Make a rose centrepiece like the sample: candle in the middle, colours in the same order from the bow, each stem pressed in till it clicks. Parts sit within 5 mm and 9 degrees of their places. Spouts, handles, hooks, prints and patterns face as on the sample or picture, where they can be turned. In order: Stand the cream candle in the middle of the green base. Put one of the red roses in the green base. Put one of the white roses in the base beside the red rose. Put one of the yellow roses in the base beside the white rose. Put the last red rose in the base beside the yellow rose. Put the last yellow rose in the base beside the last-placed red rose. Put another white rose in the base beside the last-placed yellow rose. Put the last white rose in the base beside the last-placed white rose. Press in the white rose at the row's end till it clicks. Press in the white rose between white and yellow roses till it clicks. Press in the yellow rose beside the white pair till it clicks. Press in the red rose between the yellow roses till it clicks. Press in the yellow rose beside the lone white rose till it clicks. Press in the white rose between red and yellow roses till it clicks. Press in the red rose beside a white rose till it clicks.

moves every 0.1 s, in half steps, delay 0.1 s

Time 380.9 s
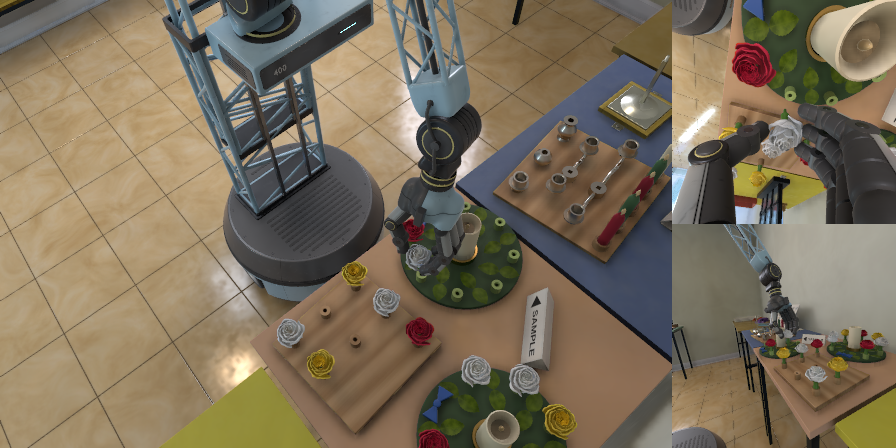C558 R523731369486596476587500450042t500468676i530526677m500534679r470527678e500571445

R504516503
hold
hold
hold
hold
hold
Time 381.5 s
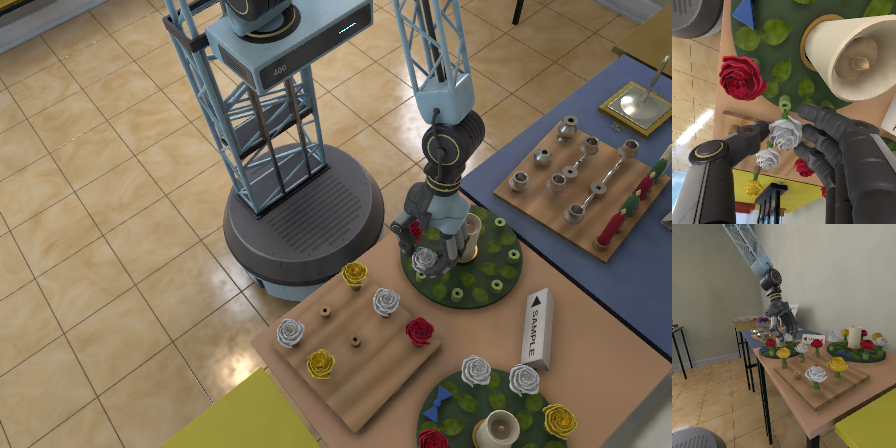C558 R525735370487596476587500450041t500469676i530525677m500533679r470526678e503573444

hold
R500504502504500499500
R501510504506500499500
R500518502504500499500
R500522500
R500522500
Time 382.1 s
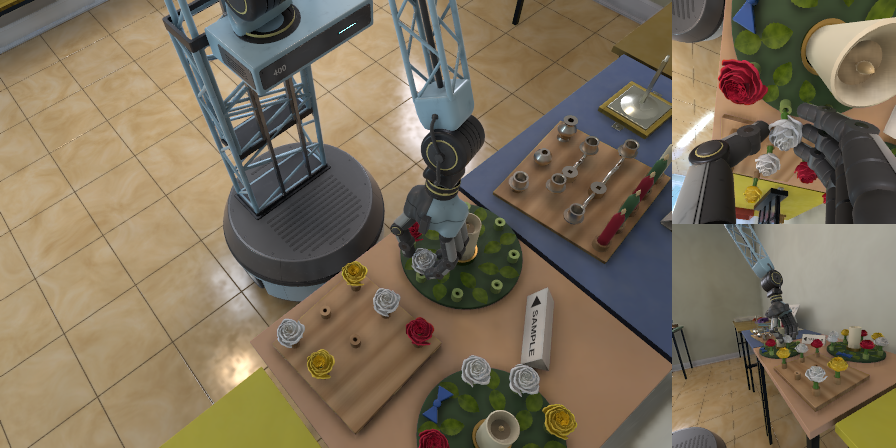C558 R525737370487597479587501450041t500469676i530525677m500533679r470526678e502574442

R500518500
R500512500
hold
hold
Rm500491498
Rt500505499m500493499
